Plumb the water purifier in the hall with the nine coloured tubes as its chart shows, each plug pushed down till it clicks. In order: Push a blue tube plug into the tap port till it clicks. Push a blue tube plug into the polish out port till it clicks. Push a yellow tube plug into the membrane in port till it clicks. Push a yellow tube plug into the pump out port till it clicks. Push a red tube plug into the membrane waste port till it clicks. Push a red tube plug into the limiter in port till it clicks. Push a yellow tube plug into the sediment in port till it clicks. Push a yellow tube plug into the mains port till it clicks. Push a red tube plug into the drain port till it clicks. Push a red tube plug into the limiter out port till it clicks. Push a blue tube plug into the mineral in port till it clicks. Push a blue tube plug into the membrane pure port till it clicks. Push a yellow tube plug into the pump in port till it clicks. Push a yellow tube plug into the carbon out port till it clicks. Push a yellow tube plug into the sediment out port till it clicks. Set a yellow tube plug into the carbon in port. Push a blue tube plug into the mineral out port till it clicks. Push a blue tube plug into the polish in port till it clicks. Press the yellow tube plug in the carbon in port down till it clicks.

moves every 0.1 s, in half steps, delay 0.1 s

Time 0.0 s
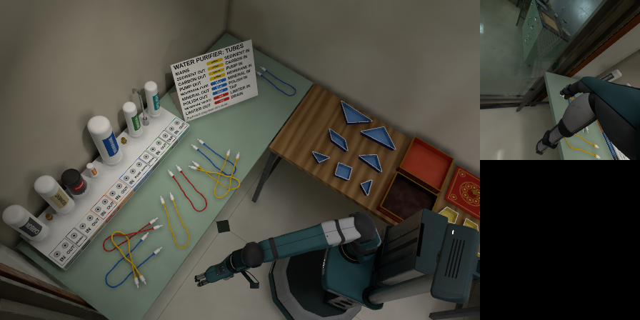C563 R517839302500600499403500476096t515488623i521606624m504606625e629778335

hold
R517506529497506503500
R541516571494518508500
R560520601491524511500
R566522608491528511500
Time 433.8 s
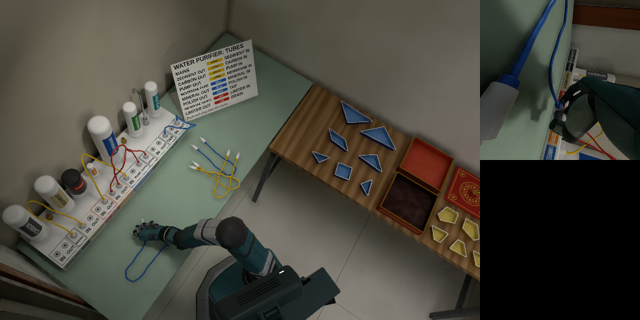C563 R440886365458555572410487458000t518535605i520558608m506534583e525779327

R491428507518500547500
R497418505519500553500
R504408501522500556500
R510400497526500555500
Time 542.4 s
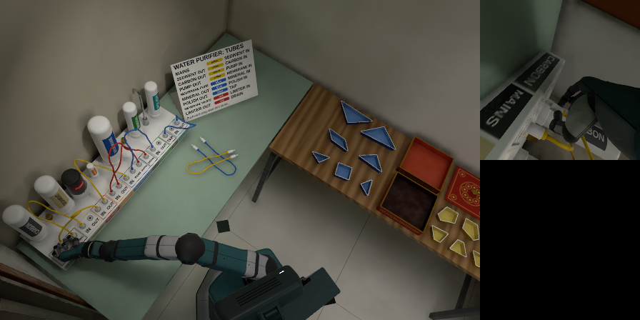C563 R365874341432531566430498429002t518534606i519557608m506545562e493805320

hold
hold
Rt502514493i503483488
hold
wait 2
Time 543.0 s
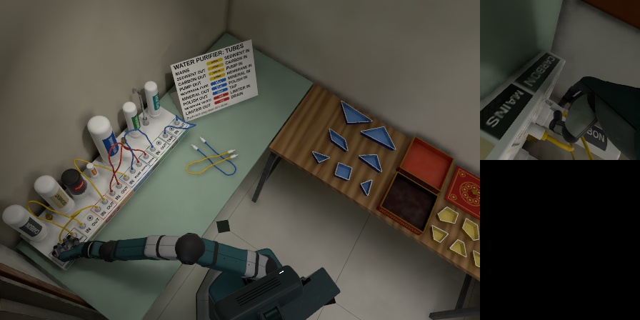C563 R365874341432531566430498429002t519534606i519557608m506545562e493805320

hold
R500500500
R502502499
R502504499
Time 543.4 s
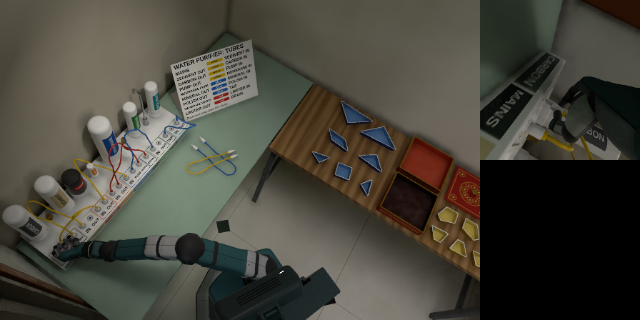C563 R365874341432531566430498429002t519534606i518557608m506545562e493805320

R502506499
hold
R502506499
R504506499
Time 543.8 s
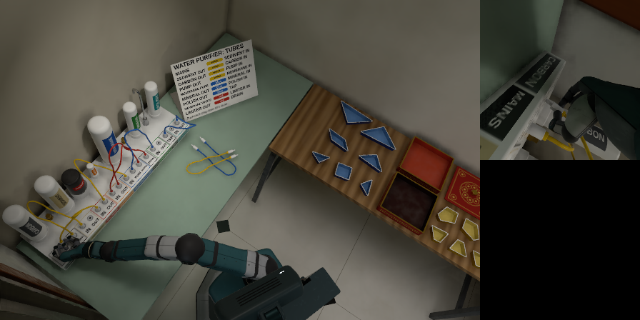C563 R366874340431531566430497429002t519534606i518557608m506545562e493805320

R506508498
R502508499
R500508500
R498510501
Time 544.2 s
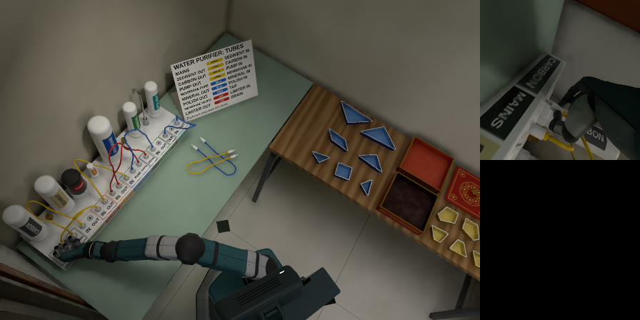C563 R366875340431531566430497428002t519534606i518557608m506545562e493805320

R500512500
R500512500
hold
hold
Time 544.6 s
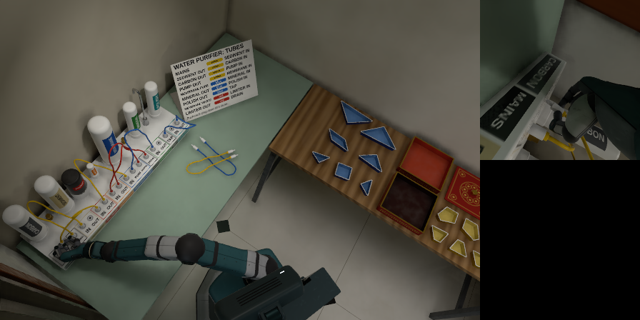C563 R366875340431531566430497429002t518534606i518557608m506545562e493805320

hold
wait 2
R500504500
R499498502
R495496504
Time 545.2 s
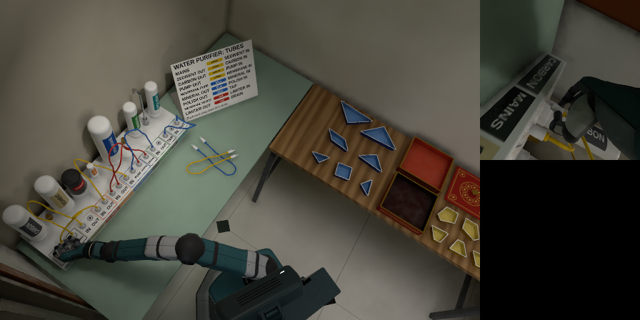C563 R366875340431531566430497428002t518534606i518557608m506545562e493805320

R492498502
R494500502
hold
R500502500
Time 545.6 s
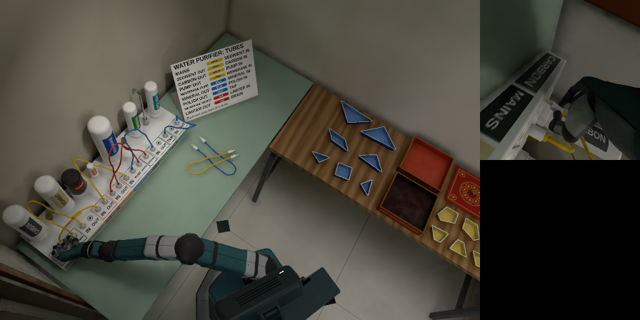C563 R365874341432531566430498429002t519534606i518557608m506545562e493805320

R500504500
R500506500t500515493
R502506499
hold
R502508501
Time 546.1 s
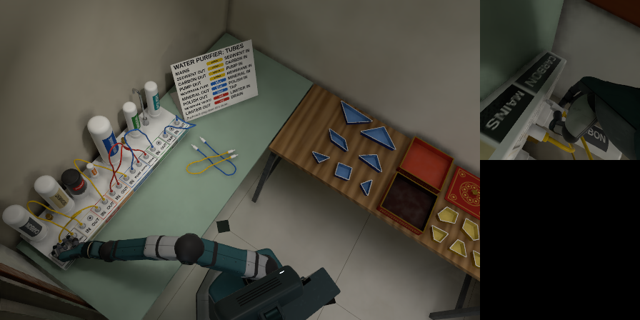C563 R365875341431531566430497429002t518534606i518557608m506545562e493806320

R502508501
hold
R502508499
hold
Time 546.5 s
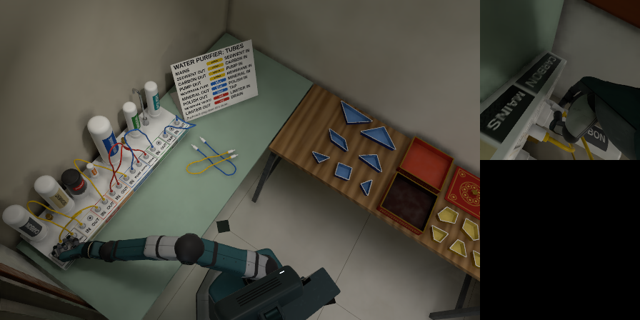C563 R365875341431531566430497429002t518534606i518557608m506545562e493806320

R502508501
hold
hold
hold
